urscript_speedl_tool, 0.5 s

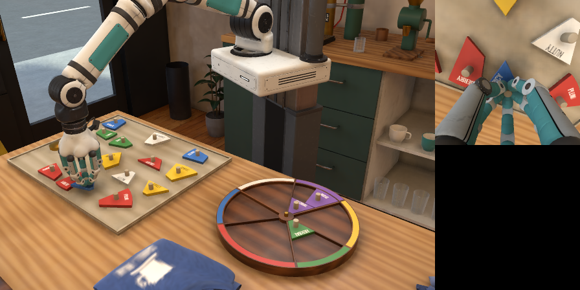R -373 590 925, 0 100 0, 39 0 -92, 7, tips 0 -11 146, 12 -4 147, 7 10 146, -6 9 147, -11 -3 147. Base. Camera 637, -1 47 88, 100 3 0

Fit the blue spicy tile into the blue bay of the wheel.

speedl(in_tool([0.087, 0.071, -0.069, 0.00, 0.00, -0.12]), a=5)
rq_move(255)
set_thumb([0.000, 0.000, 0.000])
set_index([0.000, 0.000, 0.000])
set_middle([0.000, 0.000, 0.000])
set_ring([0.000, 0.000, 0.000])
set_little([0.000, 0.000, 0.000])
set_base([0.000, 0.000, 0.000])
